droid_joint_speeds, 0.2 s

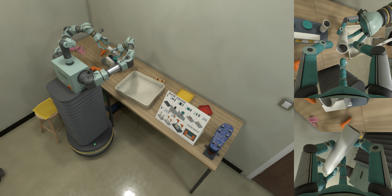R joints 98 18 -92 65 -69 97 -21, 527 30 281, -35 63 -69, -82 -57 -9, 50, tips 0 -31 146, 30 17 145, -30 17 145. L joints 99 46 -66 121 -114 89 -5, 485 93 367, 43 -52 -74, 37 -65 67, 58, tips 0 37 146, 32 -19 146, -32 -19 147. Torso joints 348. Base. Camera -509 -1236 1429, 52 40 -75, 65 -76 5

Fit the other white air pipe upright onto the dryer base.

[0.00, 0.01, 0.01, -0.01, 0.02, 0.00, 0.05, 0.75, 0.000, 0.000, 0.000, 0.000, 0.000, 0.000, 0.000, 0.000, 0.000, 0.00, -0.01, -0.01, -0.01, -0.01, 0.00, 0.00, 0.59, 0.000, 0.000, 0.000, 0.000, 0.000, 0.000, 0.000, 0.000, 0.000, 0.000, 0.000, 0.000, 0.00]
